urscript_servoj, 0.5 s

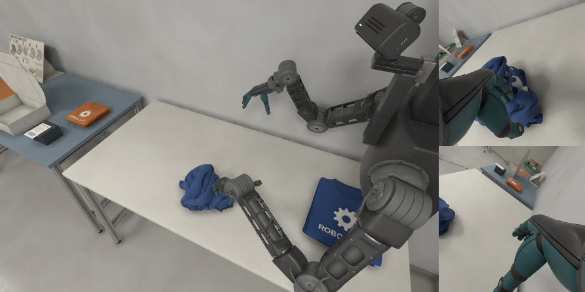R joints 41 16 -19 118 18 -115 27, 539 -171 1103, 0 0 -100, 100 0 0, 96, tips 15 -12 123, 21 106 124, 4 106 125, -13 107 122. L joints 13 30 -19 112 36 -75 -2, 518 184 885, 1 0 -100, -85 53 -1, 50, tips 15 -15 124, 21 -79 125, 4 -79 125, -12 -80 122. Torso joints 369. Base. Camera 274 733 1745, 33 -65 -69, -89 -45 0
servoj([0.7073, 0.2776, -0.3390, 2.0527, 0.3109, -1.9995, 0.4681]) # right
rq_move(0) # right
set_thumb([0.015, -0.012, 0.123]) # right
set_index([0.021, 0.106, 0.124]) # right
set_middle([0.004, 0.106, 0.125]) # right
set_ring([-0.013, 0.107, 0.122]) # right
servoj([0.2344, 0.5201, -0.3378, 1.9594, 0.6368, -1.3008, -0.0427]) # left
rq_move(124) # left
set_thumb([0.015, -0.015, 0.124]) # left
set_index([0.021, -0.079, 0.125]) # left
set_middle([0.004, -0.079, 0.125]) # left
set_ring([-0.012, -0.080, 0.122]) # left
set_torso([0.369])
set_base([0.000, 0.000, 0.0000])

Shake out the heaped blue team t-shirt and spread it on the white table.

servoj([0.1879, 0.5086, -0.3612, 1.8845, 0.6100, -1.1928, -0.0800]) # left
rq_move(123) # left
set_index([0.021, -0.080, 0.125]) # left
